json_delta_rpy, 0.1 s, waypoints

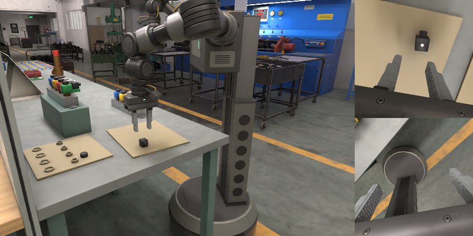R 334 -193 1163, 0 0 -100, 0 -100 0, 110. L 413 456 922, 0 0 -100, 92 39 0, 40. Base. Camera 394 1306 1253, -12 -94 -33, -99 13 0

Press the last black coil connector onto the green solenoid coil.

{"right": {"position": {"x": 0.6, "y": -0.2, "z": 0.7}}, "left": {"position": {"x": -1.7, "y": 24.5, "z": -2.1}, "rotation": {"roll": 0.2, "pitch": -0.1, "yaw": 7.6}}, "base": {"forward": 1.0, "left": 0.0, "turn_left": 0.0}}
